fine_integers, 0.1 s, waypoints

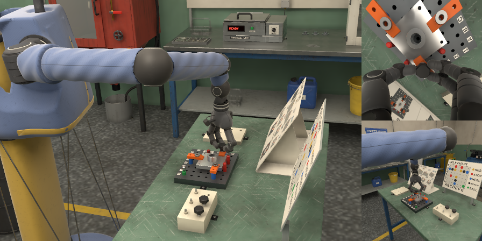R 773 -81 76, 1 0 -100, -61 79 -1, 22, tips 0 -23 158, 15 21 160, -15 22 160. Base. Camera 871 -1678 945, -15 90 -42, 99 14 -6
77299,-8063,7638,-10067,29638,-143,2163,0,-2276,15818,1517,2109,15980,-1517,2166,15982,0,0,0

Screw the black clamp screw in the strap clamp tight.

77281,-8107,7513,-3685,31084,-32,701,0,-1742,15602,1517,1639,15771,-1517,1671,15782,-2,-2,1
